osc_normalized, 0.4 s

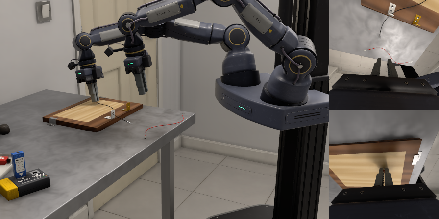R 650 -256 890, -10 25 -96, -77 -63 -8, 4. L 552 29 987, -17 5 -98, -62 -78 7, 18. Camera 1016 1336 1372, -36 -88 -31, -92 38 -1

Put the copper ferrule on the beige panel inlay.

[-0.016, -0.143, -0.024, -0.112, 0.051, -0.009, 0.99, 0.000, 0.000, 0.000, 0.000, 0.000, 0.000, 0.67]
